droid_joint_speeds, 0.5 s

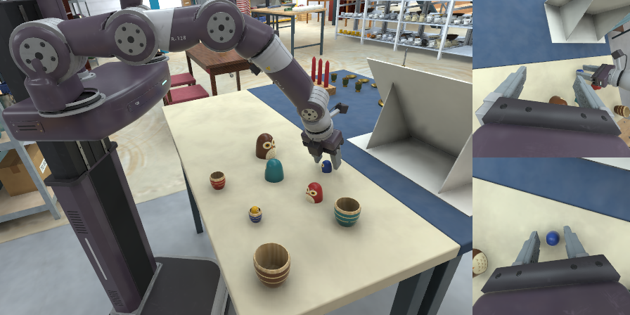R joints -17 87 -10 64 40 24 107, 609 40 31, 24 35 -91, 82 -57 -1, 49. L joints 21 5 61 97 -49 -30 -134, 479 257 195, 66 -15 -73, 12 -95 30, 94. Torso joints 842. Base. Camera 509 -697 487, -19 84 -51, 98 16 -10

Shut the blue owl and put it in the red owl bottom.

[0.00, 0.00, 0.00, 0.00, -0.01, 0.01, 0.01, 0.75, 0.00, 0.00, 0.00, 0.00, 0.00, 0.00, 0.00, 0.00, 0.000, 0.000, 0.000, 0.000]
